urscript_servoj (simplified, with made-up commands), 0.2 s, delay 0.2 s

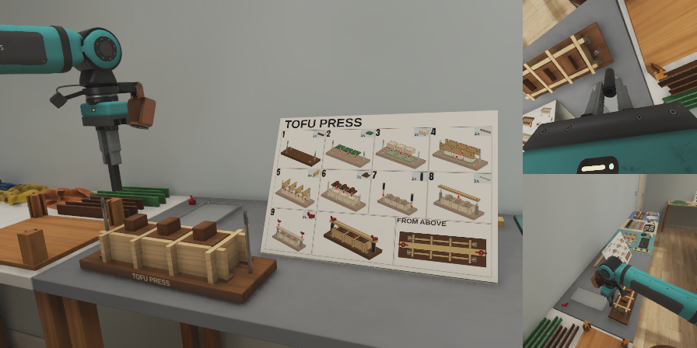R joints -1 -10 99 0 90 0, 554 8 1059, 1 0 -100, -1 100 0, 21. Base. Camera 126 -773 1185, 75 63 -22, 63 -77 -7
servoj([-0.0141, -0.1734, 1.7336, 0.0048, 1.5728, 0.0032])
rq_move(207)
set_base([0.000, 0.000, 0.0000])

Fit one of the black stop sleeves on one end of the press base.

servoj([0.0305, -0.2438, 1.7801, 0.0067, 1.6046, -0.2332])
rq_move(230)
